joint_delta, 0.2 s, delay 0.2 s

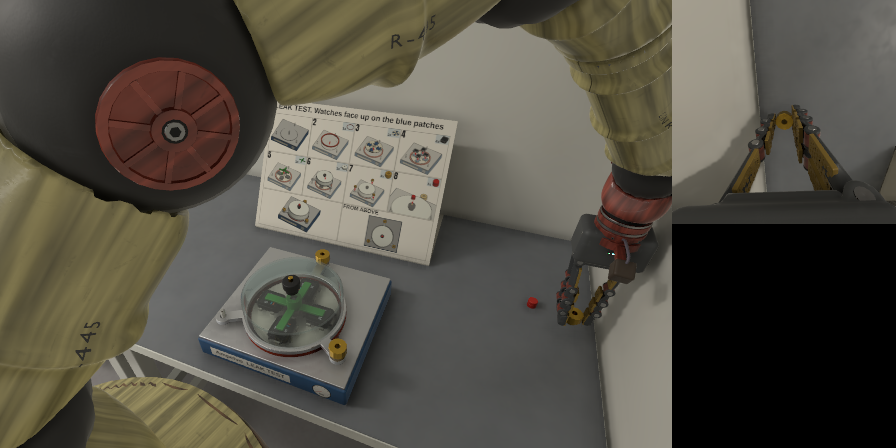R joints 26 41 25 68 0 46 -40, 659 -310 847, 0 0 -100, -24 97 0, 26. Torso joints 234. Base. Camera 66 -241 1393, 65 45 -61, 56 -83 -3

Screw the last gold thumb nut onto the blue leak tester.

R500500498499500505500474
